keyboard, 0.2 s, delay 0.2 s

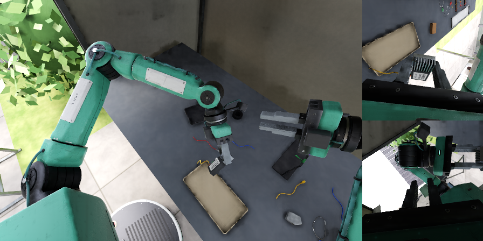R 191 336 206, -84 34 43, 13 88 -45, 20. L 126 515 183, 25 72 -64, 6 -67 -74, 39. Base. Camera 1573, -3 85 53, 100 3 0

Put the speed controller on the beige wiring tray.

L> d6 f22 s7 i2 q2 j7 x39
